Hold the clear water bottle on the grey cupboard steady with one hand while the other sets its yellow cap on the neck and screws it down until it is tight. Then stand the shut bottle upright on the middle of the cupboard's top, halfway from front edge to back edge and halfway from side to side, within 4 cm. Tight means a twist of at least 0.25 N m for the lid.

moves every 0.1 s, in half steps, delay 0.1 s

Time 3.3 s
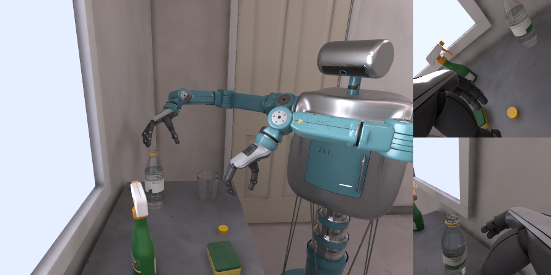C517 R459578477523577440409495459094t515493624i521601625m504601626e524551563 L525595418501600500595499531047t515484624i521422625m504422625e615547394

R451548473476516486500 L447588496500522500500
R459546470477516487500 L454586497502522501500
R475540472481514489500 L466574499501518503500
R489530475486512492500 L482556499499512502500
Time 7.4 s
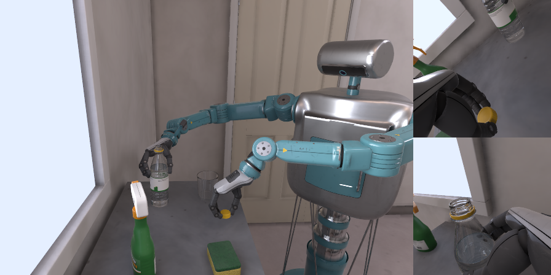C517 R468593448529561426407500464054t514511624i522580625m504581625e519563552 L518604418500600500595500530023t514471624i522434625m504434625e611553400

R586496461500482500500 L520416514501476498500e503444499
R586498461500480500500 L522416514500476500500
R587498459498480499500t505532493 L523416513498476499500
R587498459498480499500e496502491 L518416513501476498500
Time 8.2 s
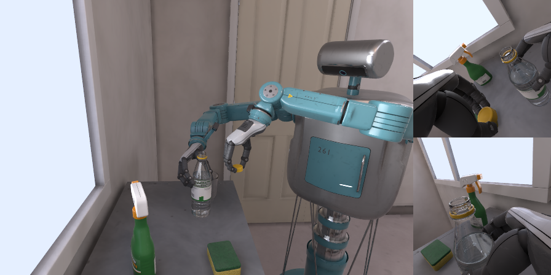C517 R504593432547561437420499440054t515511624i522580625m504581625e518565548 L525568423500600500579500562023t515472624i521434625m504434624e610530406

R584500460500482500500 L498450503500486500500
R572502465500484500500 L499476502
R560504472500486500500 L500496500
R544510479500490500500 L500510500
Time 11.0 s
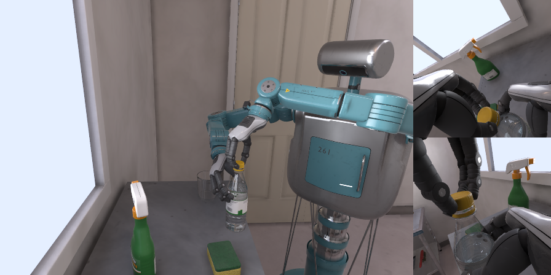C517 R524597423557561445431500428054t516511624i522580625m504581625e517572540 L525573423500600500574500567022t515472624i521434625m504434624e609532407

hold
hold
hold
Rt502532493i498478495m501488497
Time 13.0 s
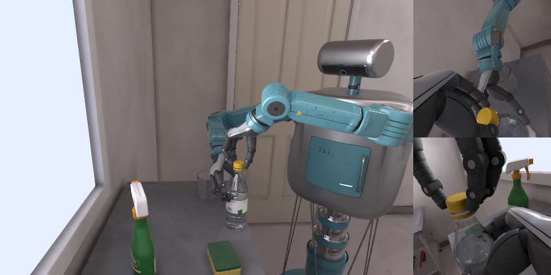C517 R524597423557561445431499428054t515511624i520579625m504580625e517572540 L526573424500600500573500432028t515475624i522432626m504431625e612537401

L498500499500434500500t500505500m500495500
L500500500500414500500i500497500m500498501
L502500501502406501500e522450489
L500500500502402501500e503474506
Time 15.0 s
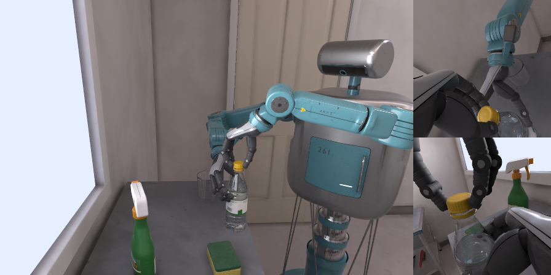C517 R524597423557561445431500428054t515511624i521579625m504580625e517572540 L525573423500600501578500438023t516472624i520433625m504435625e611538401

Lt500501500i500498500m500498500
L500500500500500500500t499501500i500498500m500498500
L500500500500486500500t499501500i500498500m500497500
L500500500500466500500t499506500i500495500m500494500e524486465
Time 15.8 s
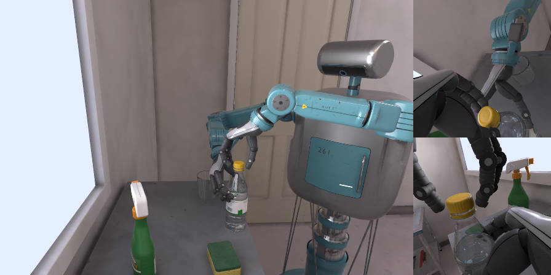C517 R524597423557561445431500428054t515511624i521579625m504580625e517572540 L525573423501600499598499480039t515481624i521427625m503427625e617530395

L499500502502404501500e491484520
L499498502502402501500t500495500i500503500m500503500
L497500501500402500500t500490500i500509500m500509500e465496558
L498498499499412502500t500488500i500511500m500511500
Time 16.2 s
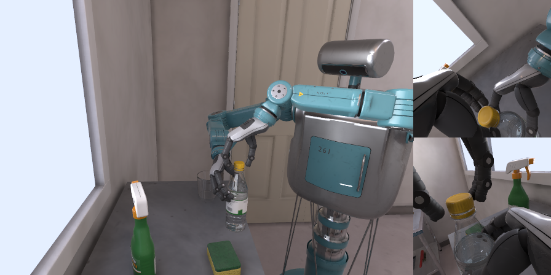C517 R524597423557561445431500428054t515511624i521579625m504580625e517572540 L525573423500600500592499540034t515478624i521428625m504429625e613527403

L501500503500448500500t500498500i500501500m501500500
L501500498500492500500t502489497i499505498m500499499
L501502498500542500500t504477492i499512495m500503497
L501500498500580500500t505470488i499519493m500508496
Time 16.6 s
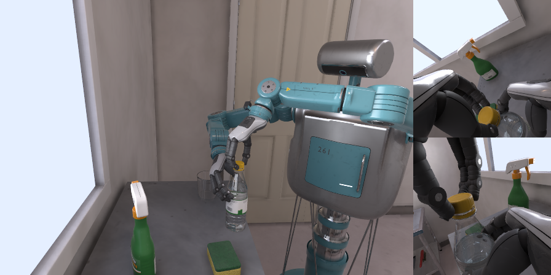C517 R524597423557561445431500428054t515511624i521579625m504580625e517572540 L525573423500600500579500561026t514473624i521432625m504432625e612528404

L500500500500596500500e530524439
L500500500500598500500t503471489i499523493m500509498
L499500502500600500500
L500500500502598501500e493536492
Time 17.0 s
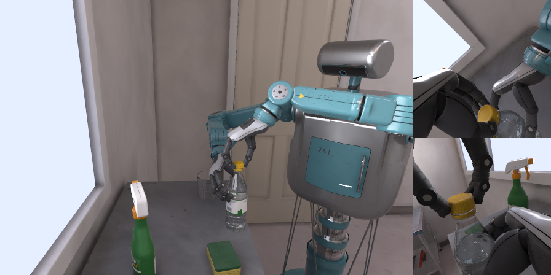C517 R524597424557561445431500428054t515511624i521579625m504580625e517572540 L525573423501600499600499500023t516471624i522432625m504434624e616535395

L500500500503596499500e483520518
L500500500500588500500t502479493i499516495m501505498
L499500502499566502500t500494499i500505499m500502500e468506544
L499500502500542500500t500501500i500499500m500499500
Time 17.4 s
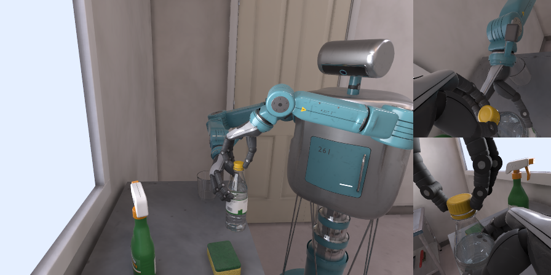C517 R524597423557561445431500428054t514511624i521579625m504580625e517572540 L525573423500600500580500440023t515472624i522432625m504435625e612538400

L500500500500520500500t500501500i500498500m500499500
Rt503533493 L500500500500504500500t500501500i500498500m500498500
L500500500498488499500t500501500i500498500m500497500
L500500500498470499500t500506500i500495500m500493500
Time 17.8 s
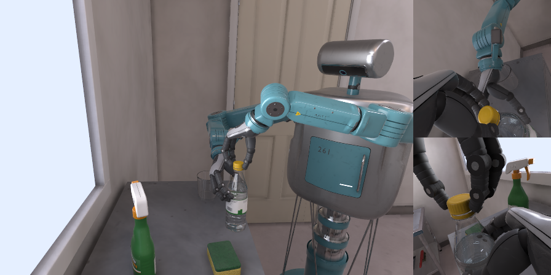C517 R524597423557561445431500428054t515511624i521579625m504580625e517572540 L525573423500600500572500431028t515474624i522430626m504433625e610538403

L500500500499444502500t500507500i500496500e536472452
L501500498499420502500t500505500i500498500m500497500
L503500499500408500500t500501500e529452477
L501500503502404501500e509466500
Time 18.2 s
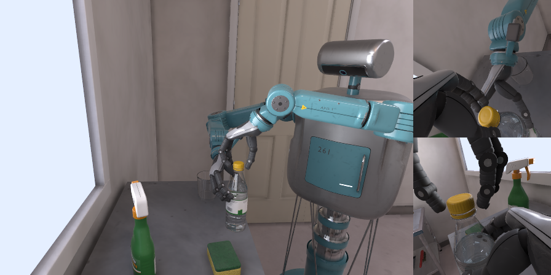C517 R524597423557561445431500428054t515511624i521579625m505580625e517572540 L525573423501600499595499469039t515480624i522426626m504427625e617531395

L499500502502402501500i499501500e493484517
L499498502502402501500t500496500i499504500m501502501
L497498501502402501500t500491500i500509500m501508501e471492552
L497500501500408500500t500488500i500512500m500512500e462504564
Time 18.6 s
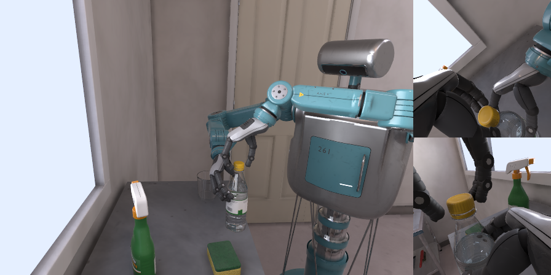C517 R524597423557561445431500428054t515511624i521579625m505580625e517572540 L525573423500600500593499536035t515478624i521429626m504428626e614527402

L500500500500440500500t500496499i500504499m500502499
L502500501500474500500t502486496i499509497m500501498
L503502499500494500500t504473491i499515494m500504497
L500500500t505469488i499520492m500508496
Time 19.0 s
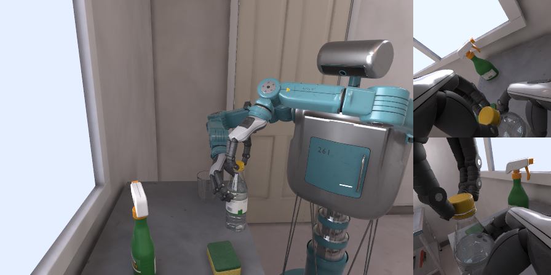C517 R524597423557561445431500428054t515511624i521579625m505580625e517572540 L525573423500600500574500567024t514473624i521433625m504434624e610528407

Lt505471489
Lt505470488i499523492m501509497
hold
Lt506470488
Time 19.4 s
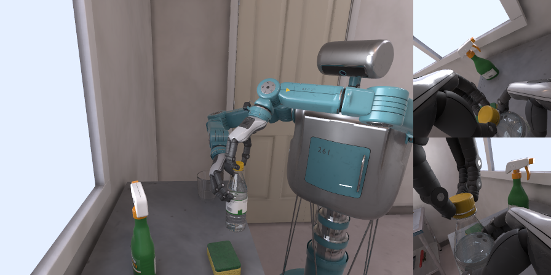C517 R524597423557561445431500428054t515511624i521579625m505580625e517572540 L525573423500600500574500567022t514472624i522433625m504435624e610528408

L500500500500504500500t505473490i498521493m500508498
L500500500500524500500t505479493i498517495m500505499
L500500500500546500500
L500500500500556500500
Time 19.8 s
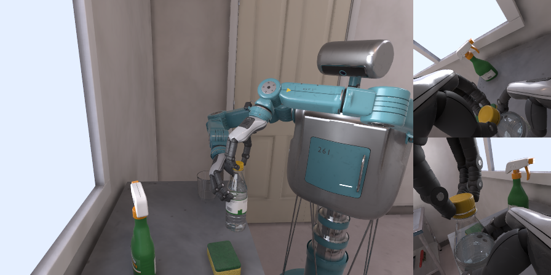C517 R524597424557561445431500428054t515511624i521579625m504580625e517572540 L525573423500600500584500554023t516472624i522433626m504435625e612529404

L500500500500560500500t503477492i498518494m500506498
L501500503500566500500
L502500501500572500500
L501500498501574498500i499519494m501505498e510524478
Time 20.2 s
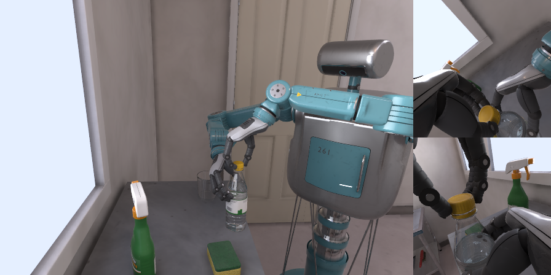C517 R524597424557561445431500428054t515511624i521579625m504580625e517572540 L525573423500600499599500517023t517472624i521432626m504436625e616534396

L500500500501576498500t500474491i499521493m501505498e502514492
L499500502500576500500t499471489i499523492m501506497e499510502
L501500503502576501500t497470488i500524491e488514514
L500500500500576500500t495470488e474512534
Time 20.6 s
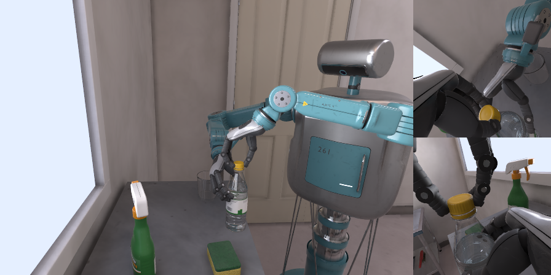C517 R524597424556561445430499428054t515510624i521579625m504580625e517572541 L525573423500600500593500464021t523471624i519432626m504437624e615537396

L500500500500572500500t492471488
Rm500490499 L503500504500548500500
R499498502500500500500 L502500501500484500500t489472489i499525491m501504499
R500498500
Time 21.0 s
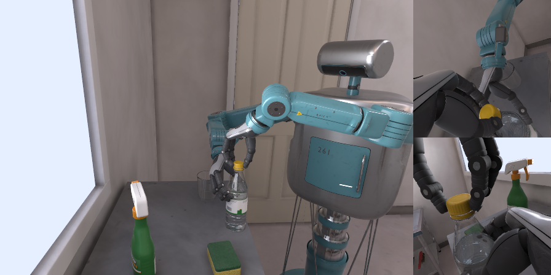C517 R524597424556561444430499429054t516510625i521578625m504579625e517572541 L525573423500600501574500433020t525470624i521432626m504438623e612538400

Lt488472488
hold
hold
L503500499500492500500t496482494i499517495m501504498
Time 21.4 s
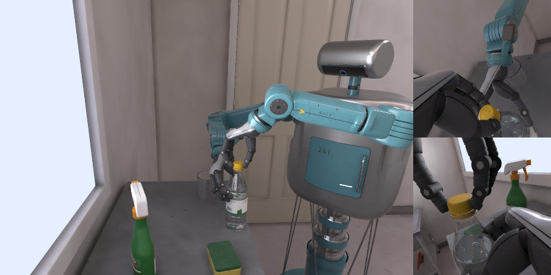C517 R524597424555561444429499429054t516510625i520578625m504579625e517572541 L525573423500600500583500443021t521470624i521432626m504436625e613538398

L503500499500484500500t498495499i500504499m500501499
L502498501500486500500t500501500i500499500m500499500
Rt500534492 L499494502500494500500t500501500i500499500m500499500
L500480500500502500500t500501500i500498500m500498500
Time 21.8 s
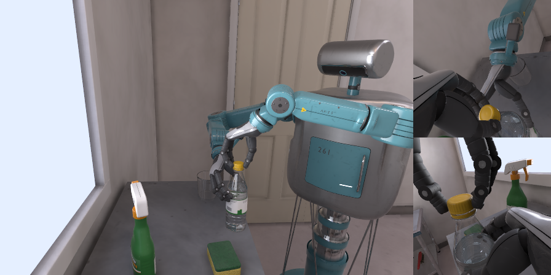C517 R524597424555562444430499429054t515510625i521579625m504580625e517572541 L525573423500600500587500451025t522472624i521430626m504435625e614537397

L503462499500506500500t499502500i500498500m500498500
L511446501500502500500t498507500i500494500m500493500
R502498501 L519438504498492499500t496512500i500490499m500488500
R499492502500502500500 L534442505498482499500t495516500i500487499m500484500e533452477
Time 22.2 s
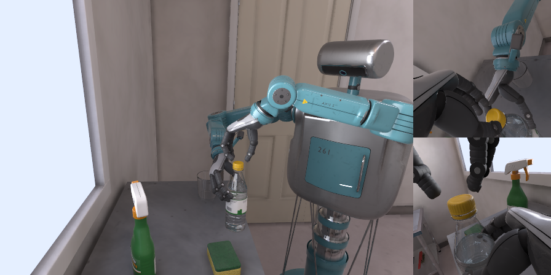C517 R524597424556561444430499429054t514511624i521579625m504580626e517572541 L526565423500600500587500450034t521477624i521426626m504430625e615532398

R495484502500504500500 L550454505500472500500i500492499e550446459
R483476502500506500500 L562470505500468500500i500496500e561454452
R466474504500510500500t505533493m501488497 L567478508500468500500t498502500e560458458
R441486511500514500500 L569486509501468498500e558462466
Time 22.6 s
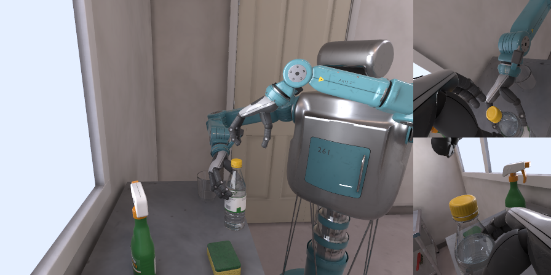C517 R520593424553562442427499432054t513511624i521579625m504580626e517570541 L539556424500600499596500471060t516491624i521415625m504416625e626522389

R420492512498518499500 L566486509501468498500t499500500e557456477
R408496513500522500500 L556490506501474498500e548464484
R408496513499522502500 L542492507500480500500e532474493
R405498513499522502500 L521496503
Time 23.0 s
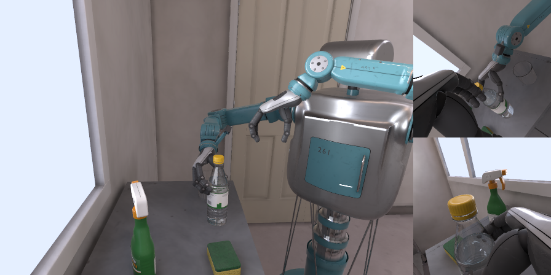C517 R505593426546561436419500441054t514511624i521579625m504580626e516569542 L549554426500600499599500488060t515491624i521415625m504416625e636514385

R405500513500522500500 L506498501
R418500511500520500500 L500498500501500498500
R435504509500516500500
R452508508500512500500
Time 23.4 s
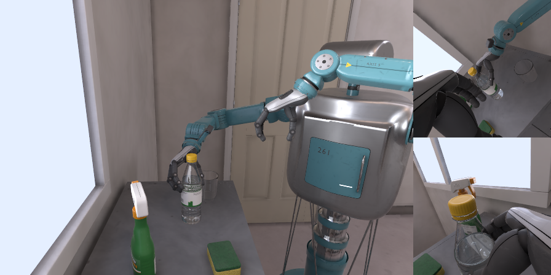C517 R485593428536561429411499455054t514511624i521579625m504580626e516569541 L551553426500600500600500491060t515491624i521415625m504416625e636514385

R468514505500510500500
R483518502499508502500
R495516502
R499508502500502500500
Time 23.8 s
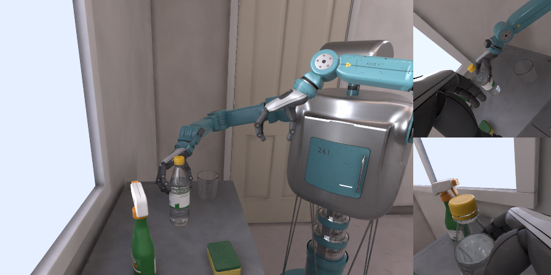C517 R480597428532561428409499459054t514511624i521579625m504580626e516571540 L551553426501600500600499491060t515491624i521415625m504416625e636514385

hold
hold
hold
R502502501t502517498i500490499m500494499
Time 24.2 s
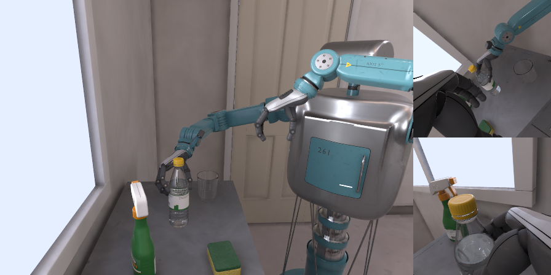C517 R480597429531561427408499460054t514511624i521579625m504580626e516571540 L551553426501600500600499491060t515491624i521415625m504416625e636514385

Rt499500500i500499500m500499500
Rt500499500i500501500m500501500
Rt500499500i500501500m500501500
R500502500t500499500i500502500m500502500
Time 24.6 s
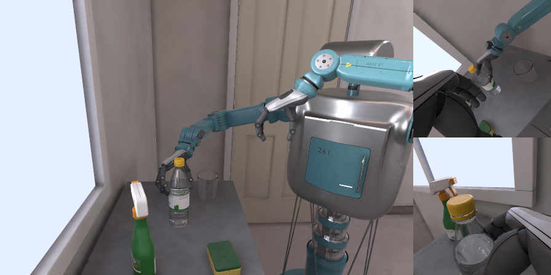C517 R480597429531561427408499460059t514507624i521581625m504582626e516571540 L551553426501600500600499491060t515491624i521415625m504416625e636514385

Rt500499500i499502500m500502500
Rt500494500i499508500m500508500
Rt501494500i500511500m500509500
Rt501497500i500510500m500506500
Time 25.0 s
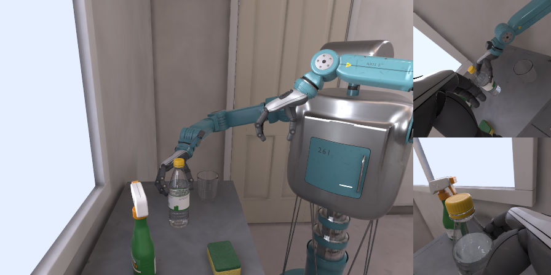C517 R480597429531561427408499460068t514504624i521587625m504587626e516571540 L551553426501600500600499491060t515491624i521415625m504416625e636514385

Ri500503500m500501500
R498496503t500496500i500504500m500505500
R495492513t500490500i500508500m500510500
R492484523t500490500i500505501m500511500
